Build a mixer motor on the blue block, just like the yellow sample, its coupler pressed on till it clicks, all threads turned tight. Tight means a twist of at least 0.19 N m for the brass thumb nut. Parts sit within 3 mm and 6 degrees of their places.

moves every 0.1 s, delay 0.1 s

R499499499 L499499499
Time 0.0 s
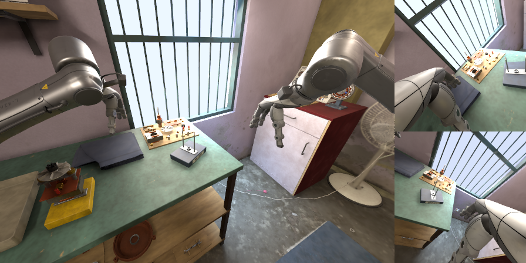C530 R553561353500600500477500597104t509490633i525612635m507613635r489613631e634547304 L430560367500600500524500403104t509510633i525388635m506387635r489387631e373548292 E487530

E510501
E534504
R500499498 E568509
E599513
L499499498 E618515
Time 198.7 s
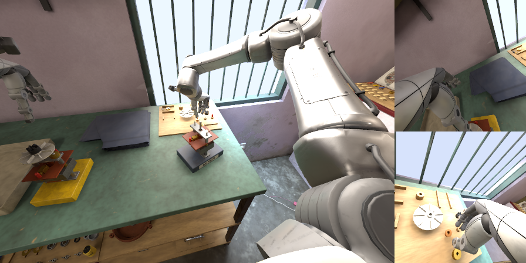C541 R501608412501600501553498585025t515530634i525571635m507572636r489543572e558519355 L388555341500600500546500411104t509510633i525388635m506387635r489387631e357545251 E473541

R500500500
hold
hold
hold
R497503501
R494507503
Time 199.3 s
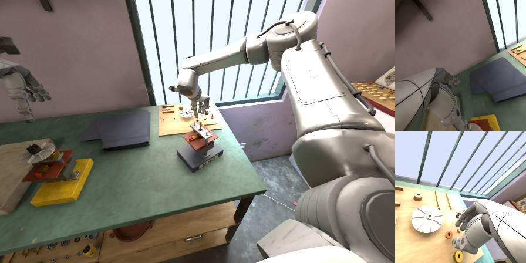C541 R501609412501600502554498584025t515530634i525571635m507572636r489543572e558519355 L388555341500600500546500411104t509510633i525388635m506387635r489387631e357545251 E473541

R494513503
R496516502
R498515501
R500511499500500500500
R501506498
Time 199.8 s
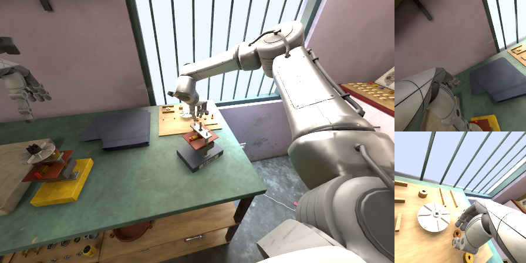C541 R499616414501600502554498584025t515530634i525571635m507572636r489543572e554524356 L388555341500600500546500411104t509510633i525388635m506387635r489387631e357545251 E473541

R500502499
hold
R500499499
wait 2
Rt501504500i500497500m500496499
Rt501505500i500496500m500494499
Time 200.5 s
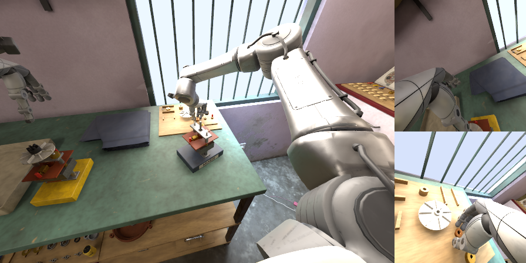C541 R499618414501600502554498584025t515530634i525571635m507572636r489543572e553525357 L388555341500600500546500411104t509510633i525388635m506387635r489387631e357545251 E473541

Rt501505500i500496500
Rt501504500i500495500m500495500
Rt500499500i500495500m500501500
Rt500501500i501500500m500499500
Rt501506498i500500499m500498499r500500499
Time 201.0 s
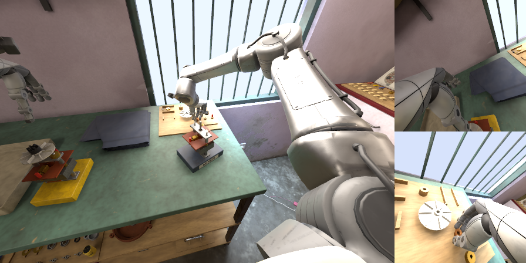C541 R499617414501600502554498584017t516533635i526565636m507567635r489543572e553525357 L388555341500600500546500411104t509510633i525388635m506387635r489387631e357545251 E473541

Rt501509498m500497499r500500497
R501496499t500505499
R501491498t500504499i499498500r500500497
R500486493500501500500t500504499i499497500m499496499r500500497
R501483485500502500500t500505499r500500497e499488497
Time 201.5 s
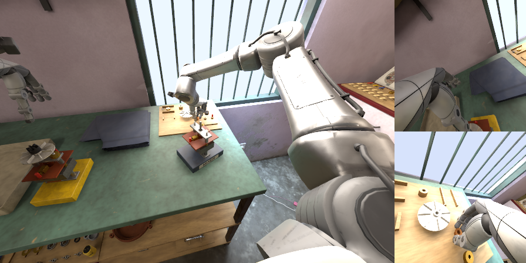C541 R499615413501600502554498584015t516535634i525566635m507567635r489543567e554523356 L388555341500600500546500411104t509510633i525388635m506387635r489387631e357545251 E473541

R502478476500504500500t500505499r500501497
R502472467500506500500t500506499i500497499
R502468461500507499500t500507498m500496498r500501498
R502467458499507499500t500508498r500501498
R502466457499508499500t500508497i499497499r500501498
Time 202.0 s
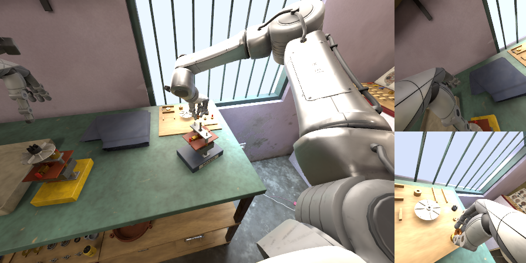C541 R500602398501600503561498579014t516536634i526565635m506566635r489545564e557514353 L388556341500600500546500411104t509510633i525388635m506387635r489387631e357545251 E473541

R503466457499508499500t500508498r500501498
R503466457499508500500t500508498r500501498
R502467457499508500500t500507498
R502467456499508499500t500508498e498480489
R502466457498508499500t499508498e498479488
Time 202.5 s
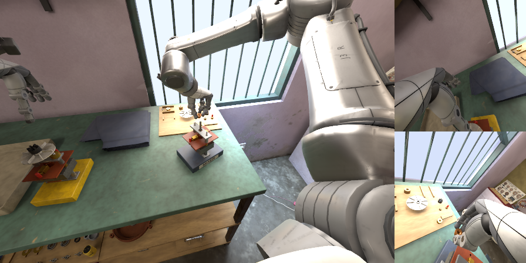C541 R501585376500600503572498570014t516536634i525566635m506566635r489546561e561503348 L388556341500600500546500411104t509510633i525388635m506387635r489387631e357545251 E473541

R502468460499507499500t499508498r500501499
R502473465499506499500t499508498
R502482473499505499500t499508498
R502493482t499508498
R501502489499502500500t499508498
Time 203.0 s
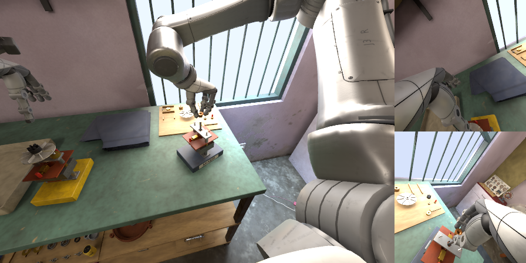C541 R502572359501600502579497562014t516536634i525566635m506566635r489547560e561494342 L388555342500600500546500411104t509510633i525388635m506387635r489387631e357545251 E473541

R501507495t499506498
R500507498t498505498i500498499m500497499r500499501
R500504499499500500500t498505498r500499502
Rt498505498
Rt498505499r500499502
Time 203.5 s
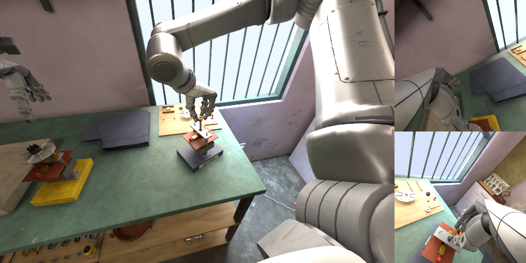C541 R502575357501600501579498561015t516535634i526566635m506566635r489546562e560495343 L388555341500600500546500411104t509510633i525388635m506387635r489387631e357545251 E473541

Rt498505499
Rt498506499
Rt498506498
Rt498506498
Rt498505498
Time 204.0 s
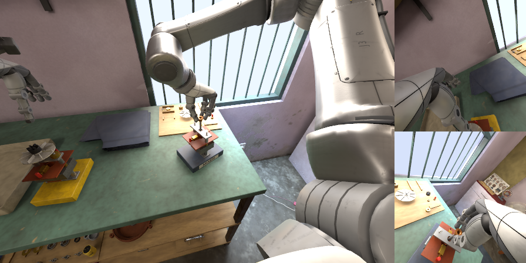C541 R502575357501600501579498561014t516535634i526566635m506566635r489545563e560495343 L388555341500600500546500411104t509510633i525388635m506387635r489387631e357545251 E473541

R501500499t498505499
R502500498t498505499
R502501498t498505499
R501502499t498506499
R501503499t498506499
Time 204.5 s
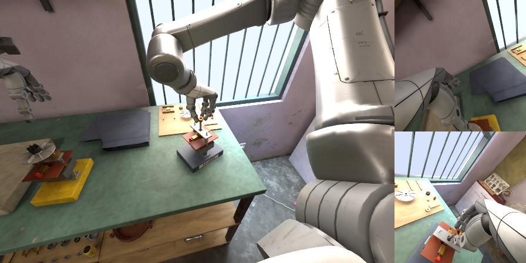C541 R502575357501600501579498561015t516535634i526566635m506566635r489545563e560495343 L388555341500600500546500411104t509510633i525388635m506387635r489387631e357545251 E473541

R500503499t498506498
R500503499t498506498
R501503500t498505498
R501502499t498505499
Rt498505499
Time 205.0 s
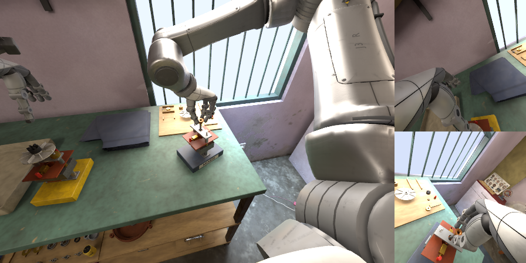C541 R502577357501600501579498561015t516535634i526566635m506566635r489545563e560496344 L388555341500600500546500411104t509510633i525388635m506387635r489387631e357545251 E473541

Rt498505499
Rt498506498
Rt498506498
R501502500t498506498
R501506500t497505499
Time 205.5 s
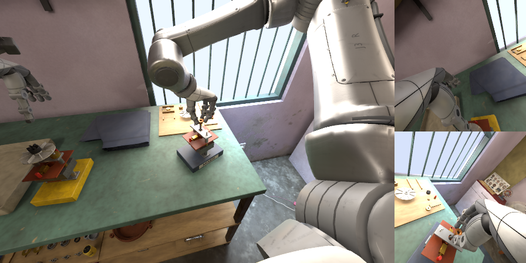C541 R502577357501600501579498561014t516535634i526566635m506566635r489545563e560496344 L388555341500600500546500411104t509510633i525388635m506387635r489387631e357545251 E473541

R501511499t497505499
R501515499499500499500t498505499
R501515499t498506498
R500512500t498506498
R501508499t498506498
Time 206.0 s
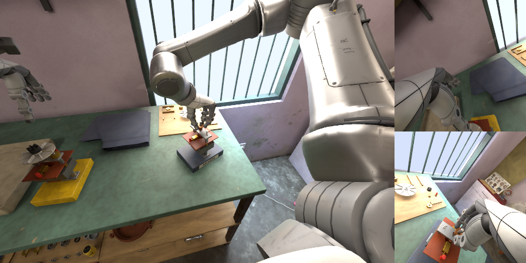C541 R502585357502600500579498561014t516535634i526566635m506566635r489545563e557500346 L388555341500600500546500411104t509510633i525388635m506387635r489387631e357545251 E473541

R501504499t497505499e497500501
Rt497505499
Rt498506498
Rt498506498
Rt498506498
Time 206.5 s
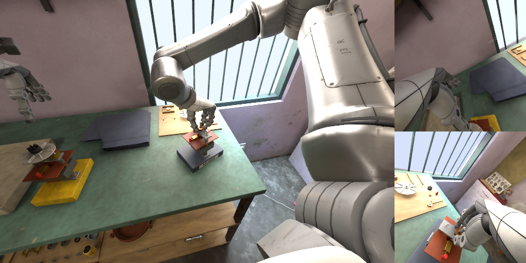C541 R502586357502600500579498561014t516535634i526566635m506566635r489545563e557499346 L388556341500600500546500411104t509510633i525388635m506387635r489387631e357545251 E473541

Rt498506499
R501500499t499503500i500499500m500499500
R501501499t500501500i500500501m500499500
Rt500500499i500501500m500501500
Rt500499500
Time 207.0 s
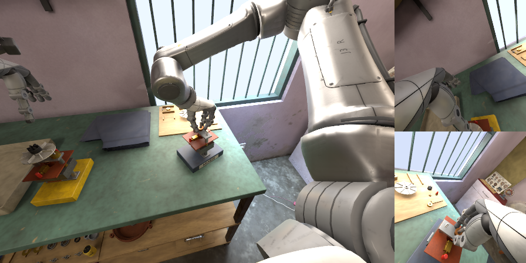C541 R502586357502600500579498561015t516534635i526566635m506566635r489545563e557500346 L388556341500600500546500411104t509510633i525388635m506387635r489387631e357545251 E473541

Rt500499500i500502500m500502500
R501499499t500499500i500502500m500502500
Rt500498499i500504500m500503500
R501498499i500504500
Ri500501500
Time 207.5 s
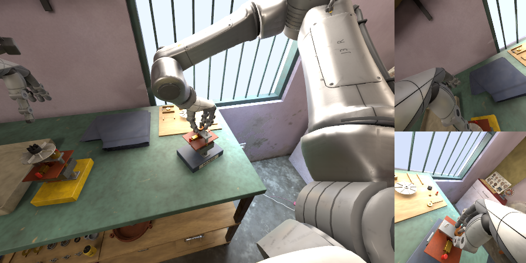C541 R502586357502600500579498561021t516532634i526569635m506569635r489545563e557499346 L388556341500600500546500411104t509510633i525388635m506387635r489387631e357545251 E473541

Rt500499500r500499503
Ri500500501m500501500r500499505
Ri500501500r500499506
Ri500501500r500499505
R501499500
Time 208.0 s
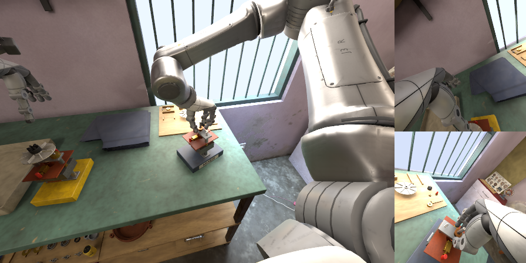C541 R502586357502600500579498561023t515531634i526570635m506571635r489544569e557499346 L388556341500600500546500411104t509510633i525388635m506387635r489387631e357545251 E473541

R502499501
R503499501r500500501
R503499501
R502499501
hold
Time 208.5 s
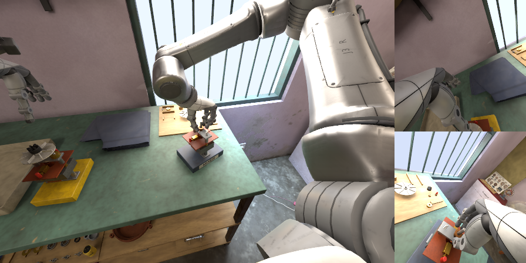C541 R503586358502600500579498561024t515531634i526570635m506571635r489543571e558499346 L388556341500600500546500411104t509510633i525388635m506387635r489387631e357545251 E473541

R501500499t500500501
R499500497
R498500496
R498499497
R499499498
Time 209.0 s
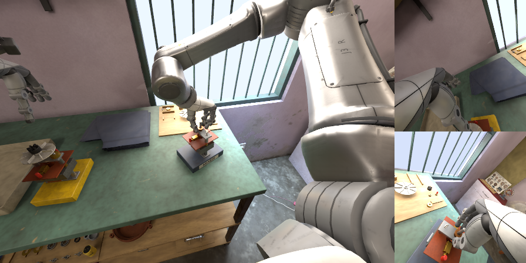C541 R502586357502600500579498561024t515531635i526570635m506571635r489543571e557500346 L388556341500600500546500411104t509510633i525388635m506387635r489387631e357545251 E473541

hold
hold
R501499502
R501499505
R498499503
R496499498
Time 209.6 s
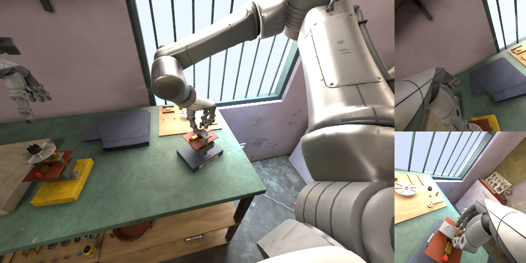C541 R502586358502600500579498561024t515531635i526570635m506571635r489543571e557500346 L388556341500600500546500411104t509510633i525388635m506387635r489387631e357545251 E473541

R496499494
R499499492
R503499492
R506500494
R507500497
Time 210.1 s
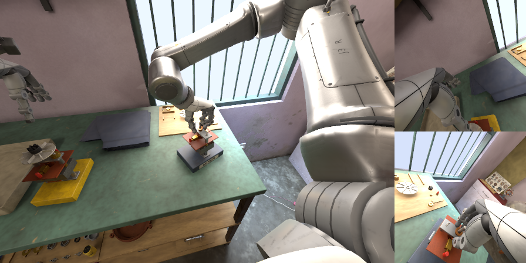C541 R501586356502600500579498561024t515531635i526571635m506571635r489543571e556499346 L388556341500600500546500411104t509510633i525388635m506387635r489387631e357545251 E473541

R508500501
R506499505
R502499507
R498499506
R496499503
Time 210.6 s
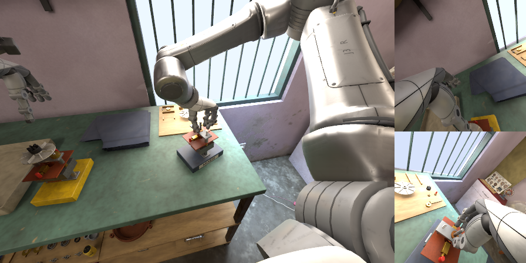C541 R503586357502600500579498561024t515531635i526571635m506571635r489543571e559500346 L388556341500600500546500411104t509510633i525388635m506387635r489387631e357545251 E473541

R496499498
R498499494
hold
R501499497
hold
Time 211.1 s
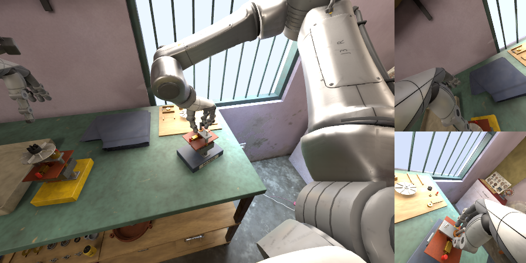C541 R502586357502600500579498561024t515531635i526571635m506571635r489543571e557500346 L388556341500600500546500411104t509510633i525388635m506387635r489387631e357545251 E473541

hold
hold
R501493499t500499499i500501500m500501500
R501486499
R500476499t500499500
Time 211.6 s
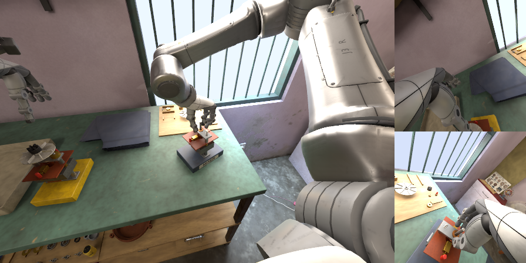C541 R502584357502600500579498561025t515530634i526571635m506571635r489543571e558499346 L388556341500600500546500411104t509510633i525388635m506387635r489387631e357545251 E473541

R500470500500499500500e506487491
R501471503500496500500e508487490
R502478506500493500500
R503490511500488500500
R503500516500484500500
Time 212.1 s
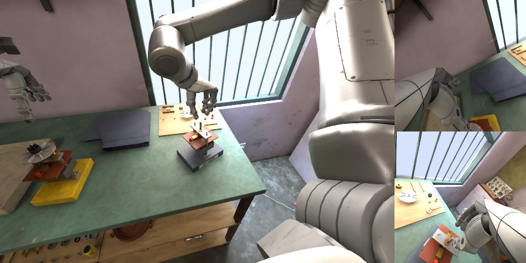C541 R502571359502600500575498567026t515530634i526572635m506572635r489543571e562494342 L388555341500600500546500411104t509510633i525388635m506387635r489387631e357545251 E473541

R503508517501483500500
R503512517501482500500
R503514517501482500500
R503516518500482501500
R504517518500481501500
